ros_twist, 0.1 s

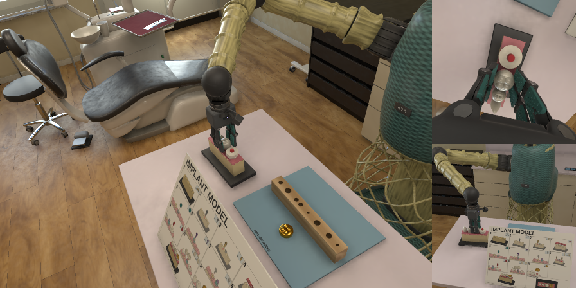R 742 -191 111, 0 0 -100, 99 13 0, 35. Base. Camera 982 545 794, -20 -72 -66, -92 37 -12

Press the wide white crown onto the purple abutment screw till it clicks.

twist: {linear: {x: 0.000, y: 0.000, z: 0.000}, angular: {x: 0.00, y: 0.00, z: 0.00}}
gripper: {position: 0.046}
cmd_vel: {linear: {x: 0.000, y: 0.000}, angular: {z: 0.00}}
